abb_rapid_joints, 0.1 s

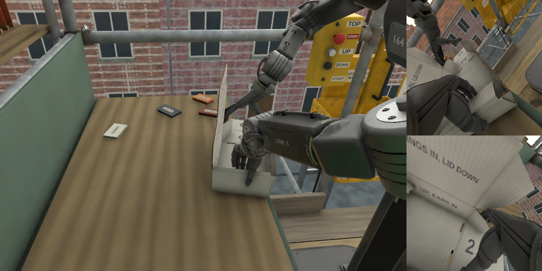R joints 19 63 -58 124 21 -70 94, 381 -246 85, -11 21 -97, 88 -44 -19, 81, tips 12 -31 89, 18 110 90, 3 111 90, -11 111 88, -26 105 69. L joints 69 19 -110 89 77 -34 -29, 425 -40 63, 14 9 -99, 14 98 11, 48, tips 11 -7 104, 17 -66 105, 3 -68 104, -11 -64 102, -23 -62 92. Torso joints 841. Base. Camera 605 507 559, -10 -83 -56, -99 11 1
T_ROB_R: MoveAbsJ [18.6,63.3,-57.7,124.4,20.7,-70.0,94.2], vmax, fine, tool0;
T_ROB_R: g_MoveTo 80.6;
T_ROB_R: Set_thumb [12.5,-31.1,89.3];
T_ROB_R: Set_index [17.7,110.1,89.9];
T_ROB_R: Set_middle [3.3,110.8,90.5];
T_ROB_R: Set_ring [-10.6,110.9,87.6];
T_ROB_R: Set_little [-26.0,105.5,69.5];
T_ROB_L: MoveAbsJ [69.1,19.0,-109.6,88.7,77.3,-33.9,-28.6], vmax, fine, tool0;
T_ROB_L: g_MoveTo 47.5;
T_ROB_L: Set_thumb [10.7,-6.5,104.1];
T_ROB_L: Set_index [17.3,-65.7,105.0];
T_ROB_L: Set_middle [3.3,-67.6,104.4];
T_ROB_L: Set_ring [-10.8,-63.9,102.3];
T_ROB_L: Set_little [-23.1,-62.0,92.0];
Set_torso [840.7];
Set_base [0.0,0.0,0.0];

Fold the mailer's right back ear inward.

T_ROB_R: MoveAbsJ [18.7,63.2,-57.7,124.4,20.7,-70.1,94.1], vmax, fine, tool0;
T_ROB_R: Set_thumb [12.5,-31.3,89.1];
T_ROB_R: Set_index [18.0,108.4,90.9];
T_ROB_R: Set_middle [3.2,110.6,90.5];
T_ROB_R: Set_ring [-10.5,110.4,88.2];
T_ROB_R: Set_little [-26.4,105.8,68.9];
T_ROB_L: MoveAbsJ [68.8,18.9,-110.1,88.1,77.2,-34.1,-28.7], vmax, fine, tool0;
T_ROB_L: g_MoveTo 32.5;
T_ROB_L: Set_thumb [12.5,-20.5,103.3];
T_ROB_L: Set_index [17.3,-60.8,105.0];
T_ROB_L: Set_middle [3.4,-63.7,104.4];
T_ROB_L: Set_ring [-10.8,-62.4,102.3];
T_ROB_L: Set_little [-23.1,-61.9,92.0];
Set_base [0.1,0.1,0.0];
